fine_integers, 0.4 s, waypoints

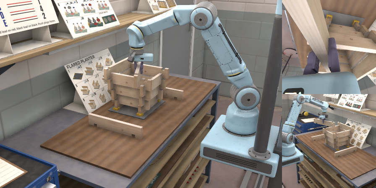R 567 101 289, 0 1 -100, 92 40 1, 16. Base. Camera -176 1405 795, 45 -81 -39, -88 -48 0
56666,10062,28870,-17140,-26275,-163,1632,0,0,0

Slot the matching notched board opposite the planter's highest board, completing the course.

55225,-4862,28877,-21646,-22724,-139,0,1,-1,2
